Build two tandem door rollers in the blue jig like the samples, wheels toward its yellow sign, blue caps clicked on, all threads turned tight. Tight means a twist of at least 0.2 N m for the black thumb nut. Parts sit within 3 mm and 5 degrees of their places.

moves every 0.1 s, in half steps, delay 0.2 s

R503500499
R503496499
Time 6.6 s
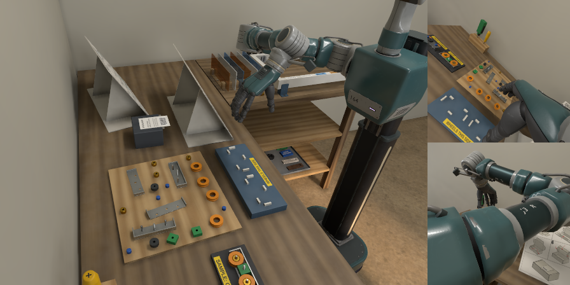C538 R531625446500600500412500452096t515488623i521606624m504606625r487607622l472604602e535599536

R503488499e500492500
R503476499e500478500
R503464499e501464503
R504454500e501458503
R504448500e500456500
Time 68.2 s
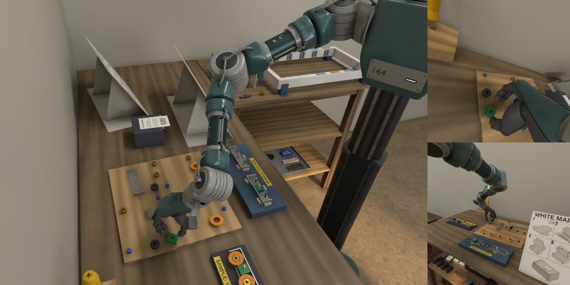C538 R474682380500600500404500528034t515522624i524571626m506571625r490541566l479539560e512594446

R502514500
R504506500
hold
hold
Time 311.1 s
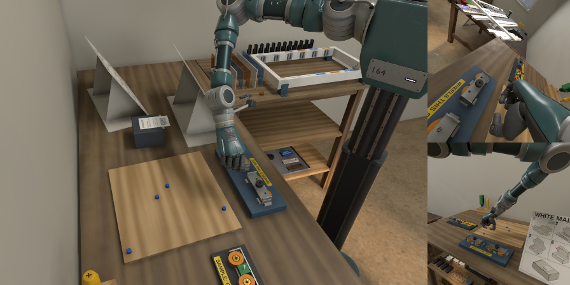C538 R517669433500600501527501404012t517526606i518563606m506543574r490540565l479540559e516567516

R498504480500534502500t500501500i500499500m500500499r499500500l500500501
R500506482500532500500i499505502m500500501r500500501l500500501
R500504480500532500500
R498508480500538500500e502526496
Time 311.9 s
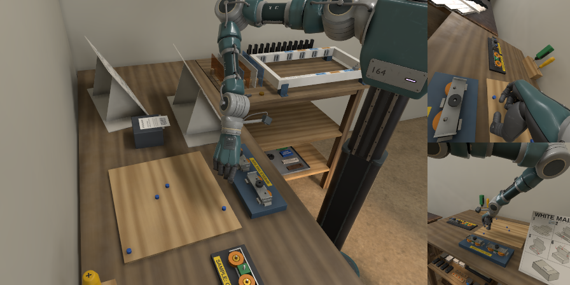C538 R515672424500600500475501403011t517528606i517566607m506543574r490540566l478539560e515575513

R488530459500582502500
R489534461500582502500
R491534465502574502500
R494532473502560502500
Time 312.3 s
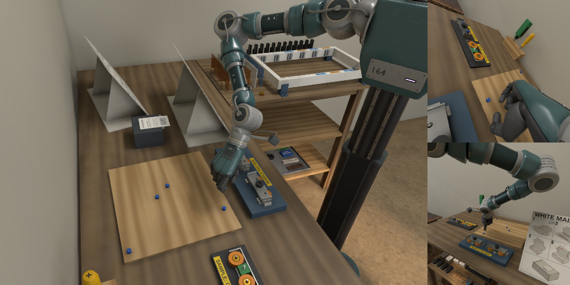C538 R512678415500600500426500433012t517528607i517566607m506543574r490540566l478539560e516590504

R498532480500546500500e508550455
R499528488500530500500
R501522494500516502500
R502510498502506502500
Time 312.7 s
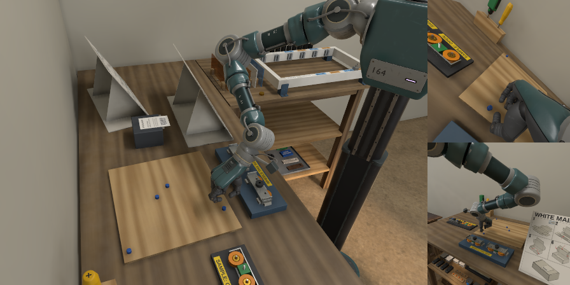C538 R511684410500600500408500462012t517528607i517566607m506543574r490540566l478539560e517602495

hold
R502498498500500500500
hold
R502502500
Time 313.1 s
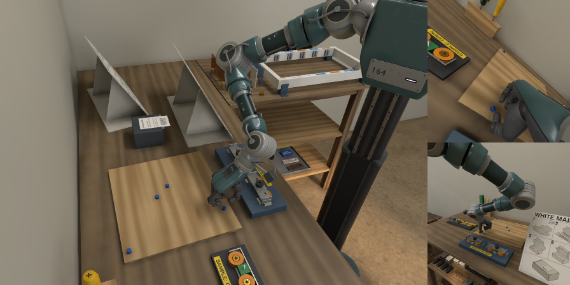C538 R511686410500600500406500465012t517528607i517566607m506543574r490540566l478539560e518604494

R502512500
R502522500
R502524500
R502522500
R502518500
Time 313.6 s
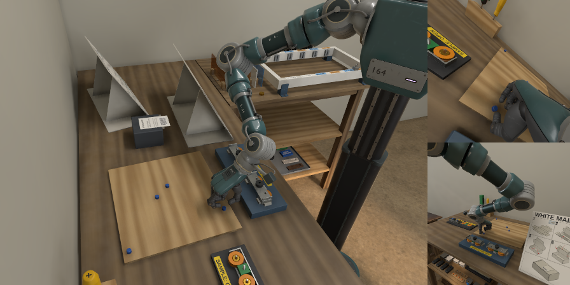C538 R510689410500600500406500465012t517528607i517566607m506543574r490540566l478539560e519605493

R502510500
R502504502
hold
hold
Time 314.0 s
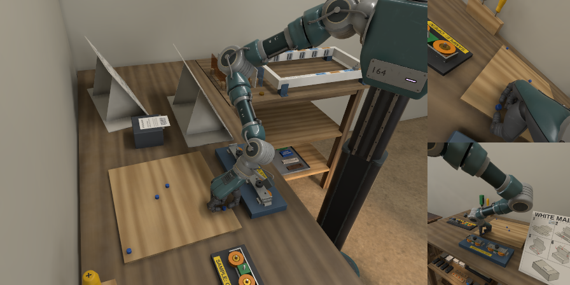C538 R510692410500600500407500465012t517528607i517566607m506543574r490540566l478539560e520606493

R502500500i500500501
hold
Rt500499500
hold
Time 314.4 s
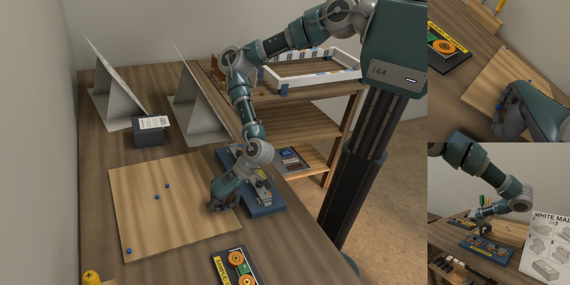C538 R510692410500600500406500465011t517528607i518566607m506543574r490540566l478539560e520606493

Rt500503500i500498501
Rt500505500i500495501
R502500498
Rt500503500i500495500
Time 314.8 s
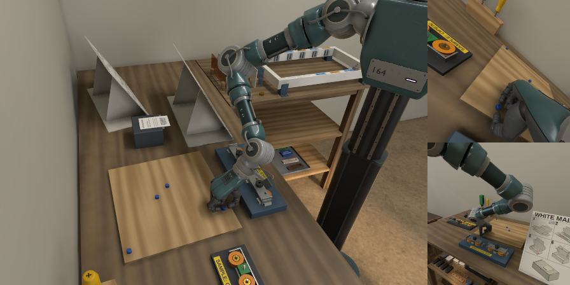C538 R510692410500600500406500465010t517529607i518565608m506543574r490540566l478539560e520606493

Rt500502500i500495500
Ri500495500
Rt500502500i500495500
Rt500500499i500499499m500500499
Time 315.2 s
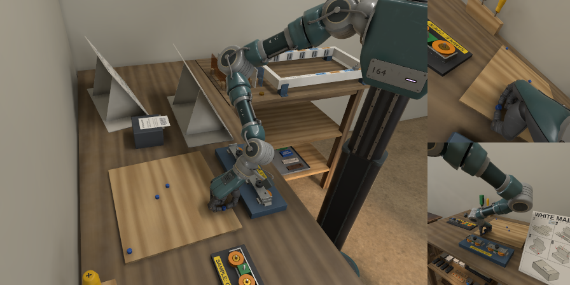C538 R510692410500600500406500465003t517533607i518559608m506543574r490540566l478539560e519606493

Rt501502498i501498498m500500497r500500497l501500498
hold
R502498500t501504498i501496499m500500497r500500497l501500497
R502490500m500500497r500500497l501500497
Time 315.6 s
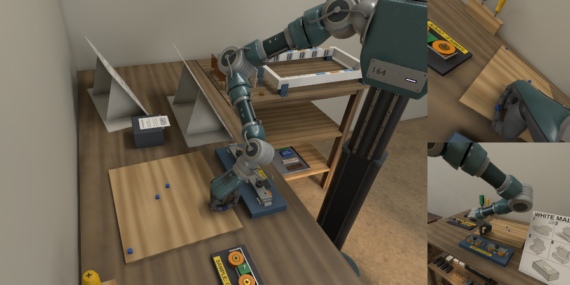C538 R510692410500600500406500465002t518533606i519558607m506543572r490540564l479539558e520607492

R504478500m500500497r500500497
R508460503m500500497r500500497l500500498
R516446503m500500497r500500497l500500498
R533436509
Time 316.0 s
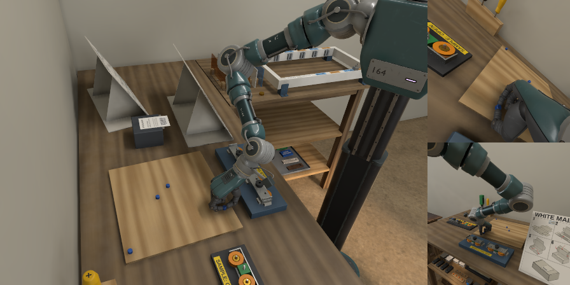C538 R510689410500600500406500465002t518534606i519558608m506543569r490540561l479539555e519605494

R555434515m500500497r500501498l500501498e492476517
R584450524e499490514
R602472529
R608490530i500496498m500501499r499501499l500501499
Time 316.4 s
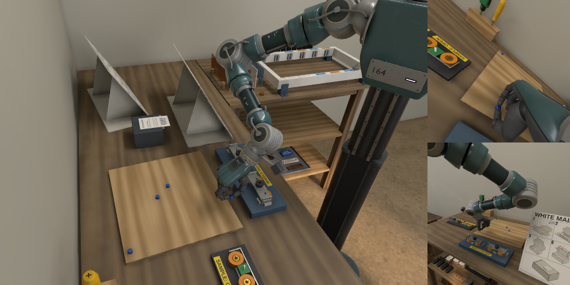C538 R521676413500600500406499465001t518534606i519558608m506543565r491541558l479540553e518601497

R596500527
R576512521
R557522515
R531524509t500501500i501497499m500500501r500501500
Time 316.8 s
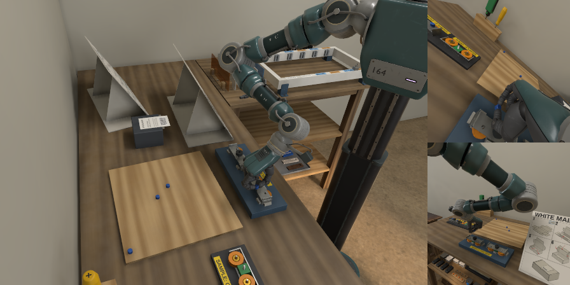C538 R538675418500600500406500465002t518534606i518558608m506544564r490541558l478541552e522608497

R514522503m500500502r500500501l500500501
R504514500m500500503r500500502l500500502
hold
Rr500500502
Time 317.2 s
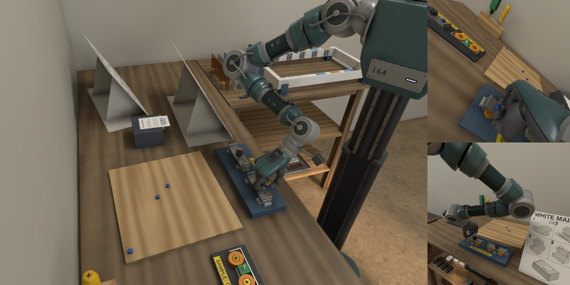C538 R544680420500600500406500465002t518534606i519557608m506544565r490542558l478541553e524611497

hold
R502500500
R500504502
R498508502
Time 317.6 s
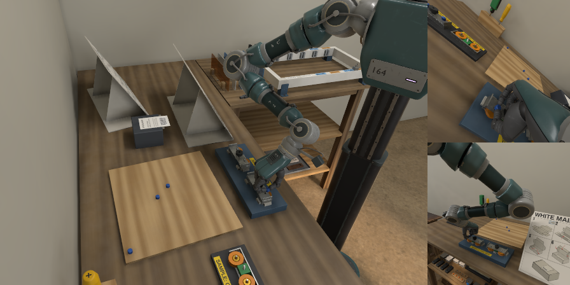C538 R544680420500600500406500465002t518533607i519557608m506544567r490541560l478541554e524611497

R500508502
R502508500
R504508500e496496498
R504510500
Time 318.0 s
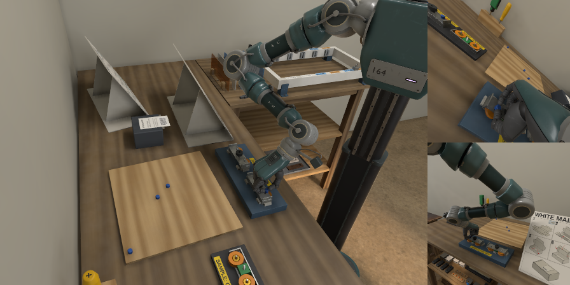C538 R543682420500600500406500465002t518533607i519557608m506544567r490541560l478541554e525611497

hold
hold
hold
Rt500504498i500495497m500499501l501499501
